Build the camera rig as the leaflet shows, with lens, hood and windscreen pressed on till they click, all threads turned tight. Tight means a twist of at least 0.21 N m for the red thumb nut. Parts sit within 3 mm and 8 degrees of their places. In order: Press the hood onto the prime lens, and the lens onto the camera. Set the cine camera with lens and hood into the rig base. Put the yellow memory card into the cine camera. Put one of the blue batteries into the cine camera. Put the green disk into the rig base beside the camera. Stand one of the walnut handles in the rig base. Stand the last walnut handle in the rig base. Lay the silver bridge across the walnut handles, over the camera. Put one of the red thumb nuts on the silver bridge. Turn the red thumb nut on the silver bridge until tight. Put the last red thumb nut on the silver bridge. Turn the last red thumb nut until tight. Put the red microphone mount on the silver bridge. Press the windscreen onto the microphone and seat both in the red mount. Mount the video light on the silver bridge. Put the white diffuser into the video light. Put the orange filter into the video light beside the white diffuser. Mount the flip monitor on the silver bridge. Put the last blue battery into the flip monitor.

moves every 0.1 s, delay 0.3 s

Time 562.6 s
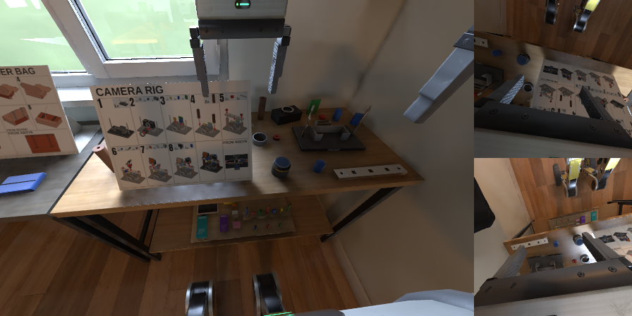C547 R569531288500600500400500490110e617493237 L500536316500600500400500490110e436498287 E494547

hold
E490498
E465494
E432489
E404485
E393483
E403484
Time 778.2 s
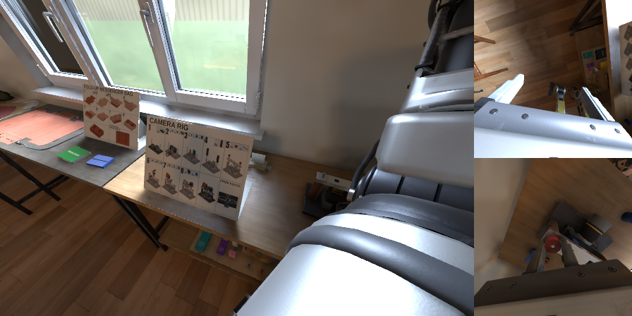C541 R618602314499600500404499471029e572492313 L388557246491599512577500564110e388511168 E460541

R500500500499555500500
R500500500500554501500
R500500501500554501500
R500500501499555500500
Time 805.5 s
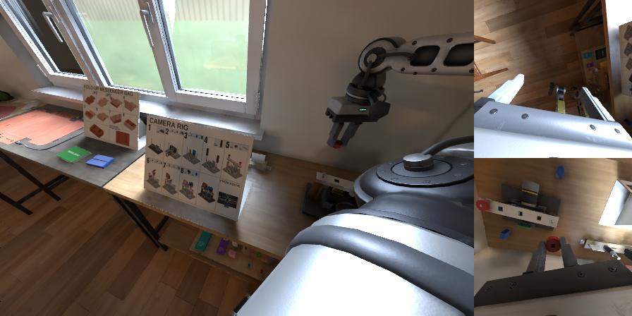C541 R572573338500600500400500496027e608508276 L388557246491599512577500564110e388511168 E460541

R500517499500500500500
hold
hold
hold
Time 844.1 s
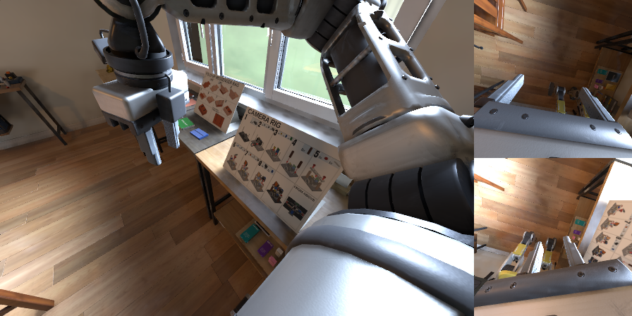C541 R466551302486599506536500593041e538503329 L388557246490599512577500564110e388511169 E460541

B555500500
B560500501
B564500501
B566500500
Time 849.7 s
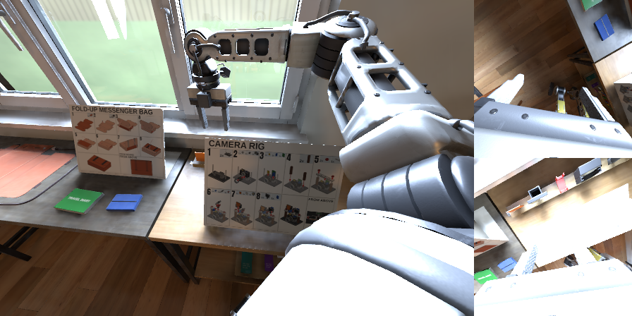C541 R483571358508600500593493463064e546515333 L388557246491599512577500564110e388511168 E460541

R523527527506538494500e494509502
R524534524506537494500e493510502
R524541520507536494500e494516503
R523549514507533495500
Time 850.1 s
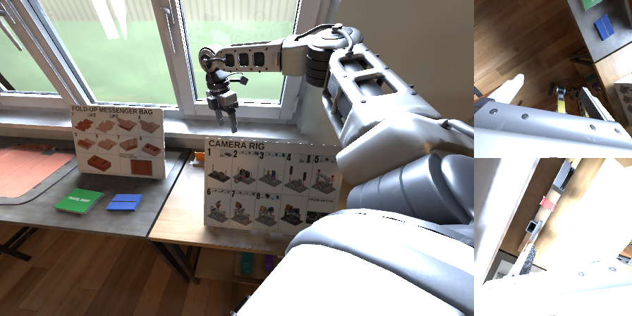C541 R492580372516599499555490417071e544519334 L388557246491599512577500564110e388511168 E460541

R521552509506527496500
R516544505504515498500
R510532502
R505516500500500500500
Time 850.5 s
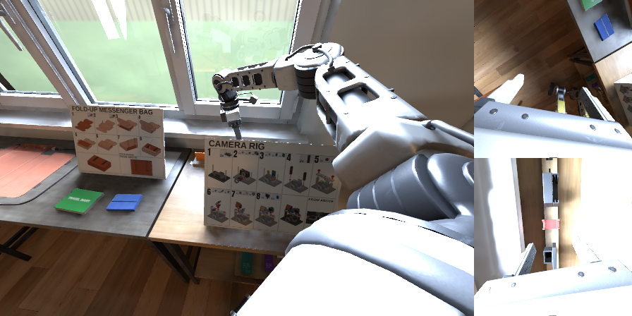C541 R502595381523597498509496400071e541526335 L388557246491599512577500564110e388511168 E460541

hold
R499500500
hold
hold
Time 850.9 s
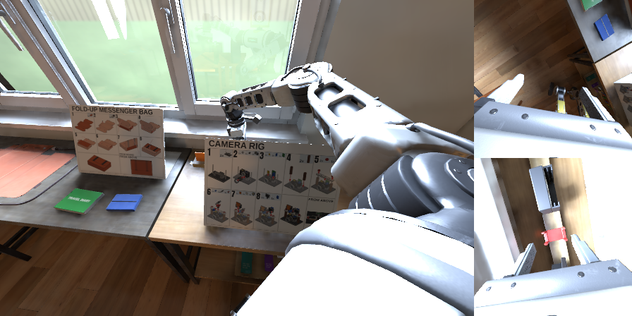C541 R508613383526597497489500401071e541533336 L388557246491599512577500564110e388511168 E460541

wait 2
R500508498
R501516496
R504523496
R506525498
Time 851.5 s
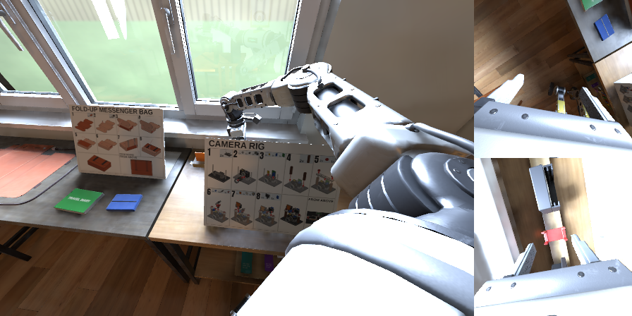C541 R508613383525597497490500401071e541533336 L388557246491599512577500564110e388511168 E460541

R506522499
R504515500
R502508500
hold
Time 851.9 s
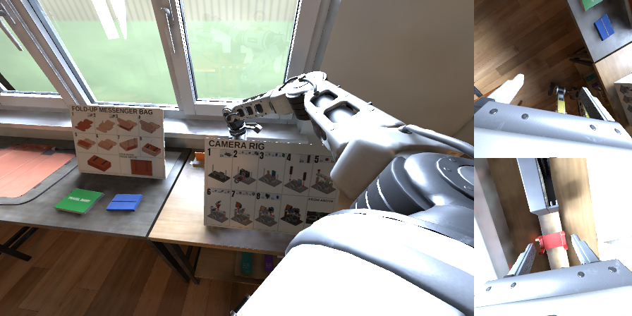C541 R510623381526597497490500401071e541537336 L388557246491599512577500564110e388511168 E460541

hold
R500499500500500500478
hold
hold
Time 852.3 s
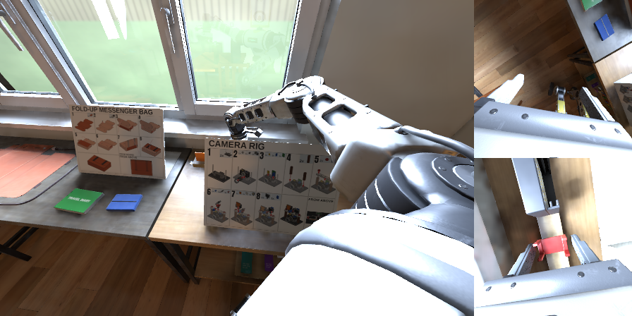C541 R511626381526597497490500401071e540539336 L388557246491599512577500564110e388511168 E460541

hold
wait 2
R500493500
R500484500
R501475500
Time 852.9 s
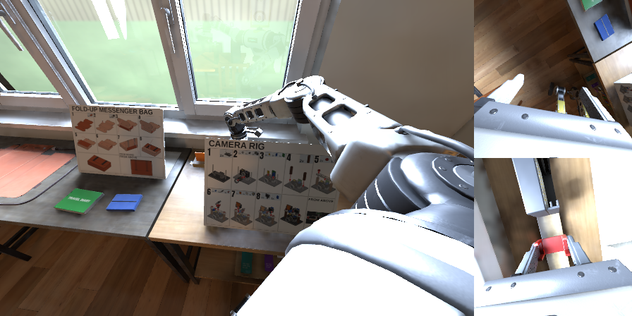C541 R511626381526597497490500401053e540539336 L388557246491599512577500564110e388511168 E460541

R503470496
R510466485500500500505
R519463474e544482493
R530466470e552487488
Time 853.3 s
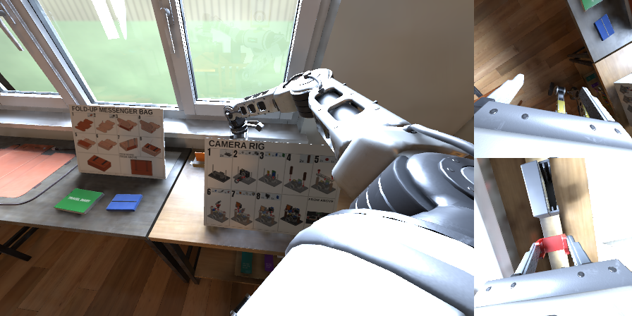C541 R511618381526597497490500401054e543536336 L388557246491599512577500564110e388511168 E460541

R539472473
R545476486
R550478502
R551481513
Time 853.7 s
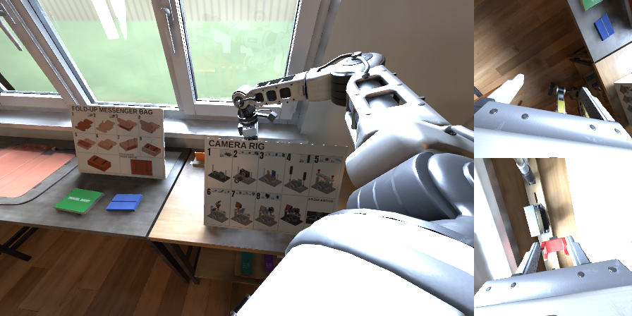C541 R521603370525597498490501401052e560528333 L388557246491599512577500564110e388511169 E460541

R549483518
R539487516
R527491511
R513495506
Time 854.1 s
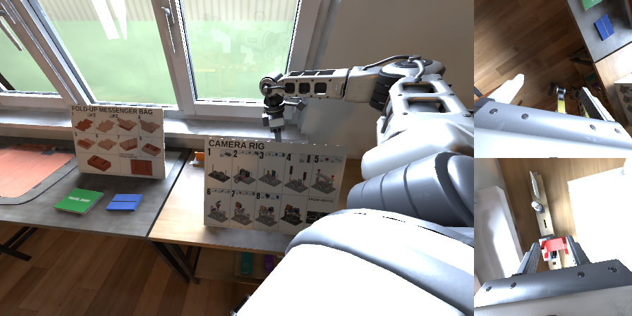C541 R542593372525597497490500401052e579528325 L388557246491599512577500564110e388511168 E460541

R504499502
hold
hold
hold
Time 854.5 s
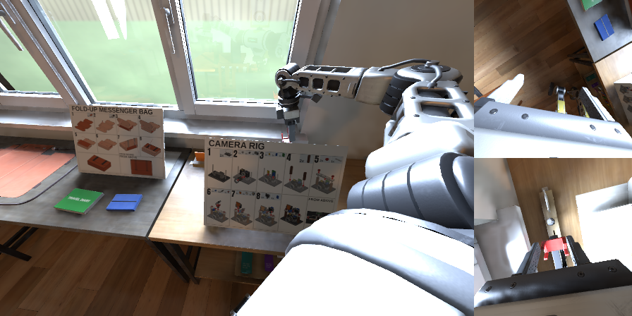C541 R552590376525597497490500401052e584530322 L388557246491599512577500564110e388511168 E460541

B500500493
B500500480
R501500500 B500500465
R502500500500501500500 L501500501 B500500453
B500500443
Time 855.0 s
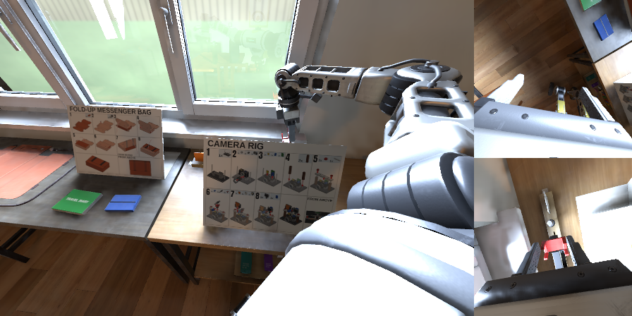C541 R552590376526597497490500401052e583530322 L388557246491599512577500564110e389511168 E460541

L500500501 B500500435
B500500430
R501500500 B500500429
B500500430
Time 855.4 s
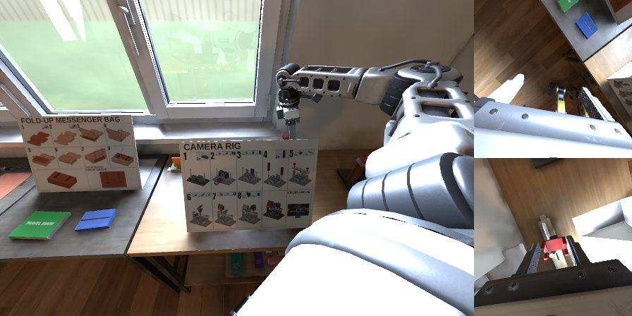C541 R553590376526597497489500401052e584530322 L389557246491599512577500564110e388511169 E460541

B500500433
B500500440
R499500500 B500500450
B500500462
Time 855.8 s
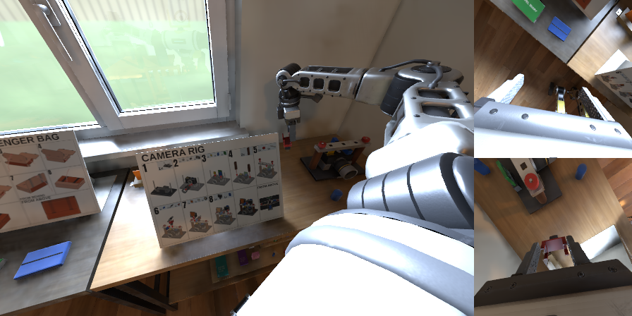C541 R553590376526597497489500401052e584530321 L388557247491599511577500564110e388511169 E460541

L500500499 B500500474
R499500500 B500500488
R498500500 L499500499
R498499500 L499500499
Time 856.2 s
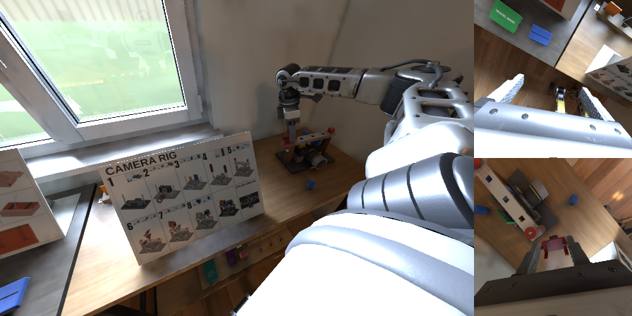C541 R553590376525597497489500401052e583530322 L388557247491599511577500564110e388511168 E460541

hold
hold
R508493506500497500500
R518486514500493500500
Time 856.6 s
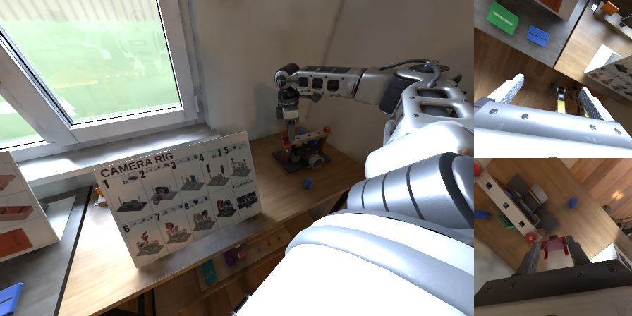C541 R552590376526597497489500401052e584530322 L388557246491599512577500564110e388511169 E460541

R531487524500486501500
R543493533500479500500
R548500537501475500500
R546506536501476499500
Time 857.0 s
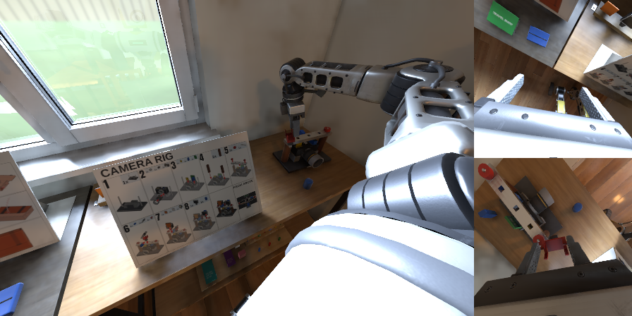C541 R556587379526597498494500400052e584530321 L388557246491599512577500564110e388511168 E460541

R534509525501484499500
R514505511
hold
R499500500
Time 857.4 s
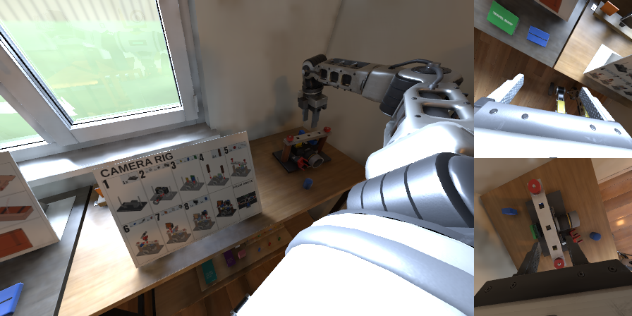C541 R578587395524597507530499405049e584531321 L388557246491599512577500564110e388511168 E460541

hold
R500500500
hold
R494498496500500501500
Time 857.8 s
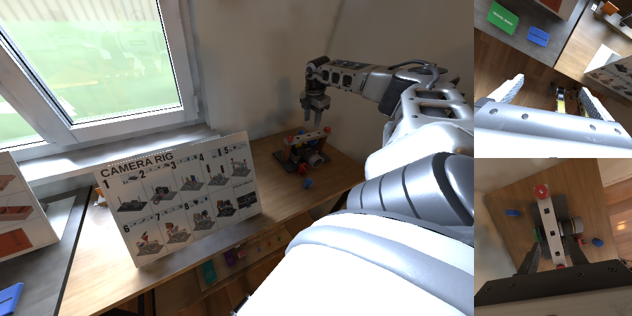C541 R579588396524597509533500406049e584531322 L388557246491599512577500564110e388511168 E460541

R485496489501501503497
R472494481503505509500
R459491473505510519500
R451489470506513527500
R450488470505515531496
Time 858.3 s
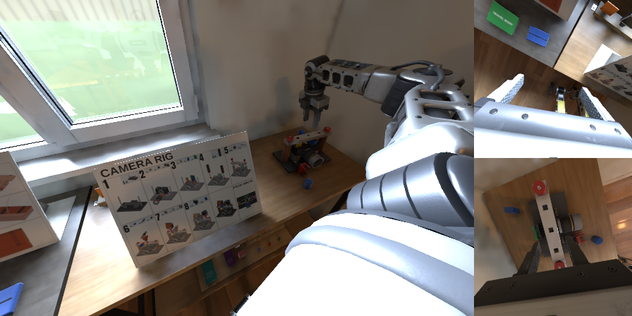C541 R576587394522597509532502405046e586531320 L388557246491599512577500564110e388511168 E460541

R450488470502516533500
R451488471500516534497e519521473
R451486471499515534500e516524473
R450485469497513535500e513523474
